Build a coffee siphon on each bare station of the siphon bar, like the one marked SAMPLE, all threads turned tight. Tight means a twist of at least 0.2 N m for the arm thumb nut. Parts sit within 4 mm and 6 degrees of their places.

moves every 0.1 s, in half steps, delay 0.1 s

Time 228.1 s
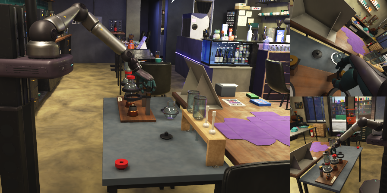C516 R503603645501600501599499484033t517524624i523570625m508576626r490540566l479540559e408493644

R484502412
R516502428m497488498
R551502453i498491499m499490498
R560498502i498491499m500498500
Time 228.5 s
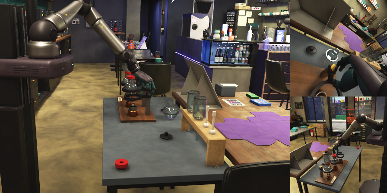C516 R505603633500600500599500483032t515523624i524571625m506569625r490540566l479540559e417487639

R543500541i500498500m500501500
R523498567i500501500
R513496571
R492496538t509505500m500501500
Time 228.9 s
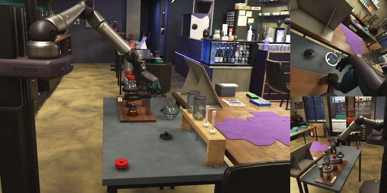C516 R511604641499600500599501484041t508514624i523570625m506570625r490540566l479540559e416494642

R468496493t510511500
R460500467t503505500
Rt499501500
hold
